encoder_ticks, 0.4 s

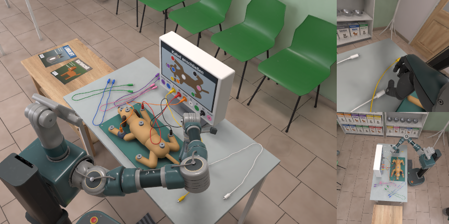R joints 114 61 -125 98 -78 115 30, 406 -392 71, 3 -28 -96, -99 -14 1, 13, tips 17 27 107, 17 67 108, 7 44 74, -10 40 66, -22 39 60. Torso joints 574. Base. Camera -258 -639 1209, 58 34 -74, 51 -86 0
3340,2744,627,3169,1163,3361,2393,13,17,27,107,17,67,108,7,44,74,-10,40,66,-22,39,60,574,0,0,2048

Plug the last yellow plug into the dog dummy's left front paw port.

3346,2772,621,3144,1254,3362,2564,14,17,27,107,17,67,108,7,44,74,-10,40,66,-21,39,60,574,0,0,2048
